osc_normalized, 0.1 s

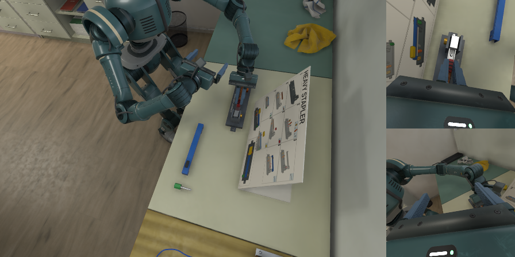R 460 -94 303, -14 97 -20, 98 11 -16, 110. L 568 -44 73, 18 -52 -83, -94 -34 0, 11. Base. Camera 802 -548 851, -36 32 -88, 80 60 -11

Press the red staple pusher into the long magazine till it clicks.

[0.000, 0.000, 0.000, 0.000, 0.000, 0.000, -1.00, 0.000, 0.002, -0.013, 0.009, 0.002, 0.007, 1.00, 0.000, 0.000, 0.000]
